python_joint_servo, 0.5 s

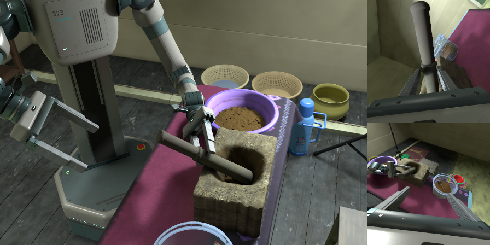R joints 58 32 -28 104 -101 89 -12, 680 -123 417, 32 66 -68, 90 -44 -1, 128. L joints -2 21 -9 118 -158 27 -55, 648 219 196, 95 -31 -10, -26 -51 -82, 55. Torso joints 649. Camera 1399 -168 1036, -71 30 -64, 43 90 -5
right.servo_j([1.020, 0.553, -0.486, 1.810, -1.770, 1.559, -0.205])
right.gripper.move(0.128)
left.servo_j([-0.033, 0.367, -0.151, 2.058, -2.760, 0.470, -0.964])
left.gripper.move(0.055)
torso.move(0.649)

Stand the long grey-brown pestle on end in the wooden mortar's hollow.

left.servo_j([-0.029, 0.365, -0.152, 2.056, -2.761, 0.473, -0.965])
left.gripper.move(0.015)
